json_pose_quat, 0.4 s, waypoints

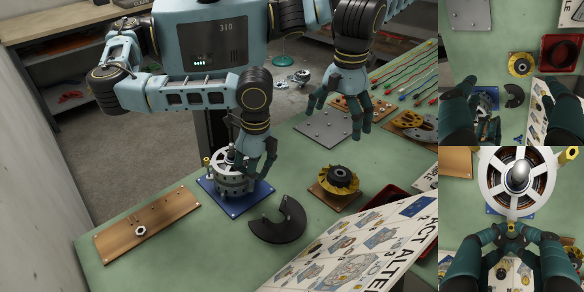R 458 47 124, 0 0 -100, -61 79 0, 6, tips 18 -11 130, 19 11 130, -19 4 127, -19 -5 128. L 423 241 220, 0 0 -100, 87 49 0, 108, tips 19 62 132, 19 -62 131, -19 -62 131, -19 63 131. Base. Camera 917 -51 611, -76 3 -65, 11 99 -9
{"right": {"position": [0.458, 0.047, 0.124], "rotation": [0.000, -0.321, 0.947, 0.000], "gripper": 0.006, "thumb": [0.018, -0.011, 0.130], "index": [0.019, 0.011, 0.130], "middle": [-0.019, 0.004, 0.127], "ring": [-0.019, -0.005, 0.128]}, "left": {"position": [0.423, 0.241, 0.220], "rotation": [0.002, -0.506, -0.863, -0.001], "gripper": 0.108, "thumb": [0.019, 0.062, 0.132], "index": [0.019, -0.062, 0.131], "middle": [-0.019, -0.062, 0.131], "ring": [-0.019, 0.063, 0.131]}, "base": [0.000, 0.000, 0.000]}

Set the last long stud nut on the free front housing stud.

{"right": {"position": [0.462, 0.039, 0.123], "rotation": [0.001, -0.092, 0.996, -0.003], "gripper": 0.010, "thumb": [0.018, -0.014, 0.130], "index": [0.019, 0.014, 0.131], "middle": [-0.019, 0.007, 0.128], "ring": [-0.019, -0.009, 0.128]}, "left": {"rotation": [0.001, -0.509, -0.861, -0.002], "gripper": 0.109, "thumb": [0.019, 0.062, 0.131], "index": [0.019, -0.063, 0.131], "middle": [-0.019, -0.063, 0.132], "ring": [-0.019, 0.063, 0.132]}}
